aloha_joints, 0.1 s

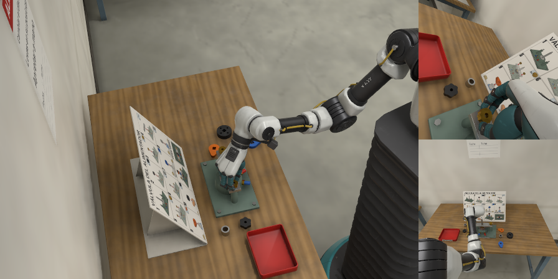R joints 19 17 93 30 -78 -22, 532 -294 111, 0 -1 -100, 92 40 0, 18, tips 14 30 124, 24 63 126, 6 62 125, -10 41 57, -21 40 52. Torso joints 447. Base. Camera 1062 681 1562, -28 -61 -74, -88 48 -5
[0.339, 0.300, 1.628, 0.532, -1.357, -0.376, 0.19, 0.014, 0.030, 0.124, 0.024, 0.063, 0.126, 0.006, 0.062, 0.125, -0.010, 0.041, 0.057, -0.021, 0.040, 0.052, 0.447, 0.000, 0.000, 0.000]

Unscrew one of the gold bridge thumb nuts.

[0.473, 0.369, 1.443, 0.861, -1.524, -0.886, 0.03, 0.018, 0.048, 0.118, 0.022, 0.051, 0.122, 0.006, 0.056, 0.122, -0.011, 0.042, 0.056, -0.021, 0.041, 0.051, 0.447, 0.000, 0.000, 0.000]
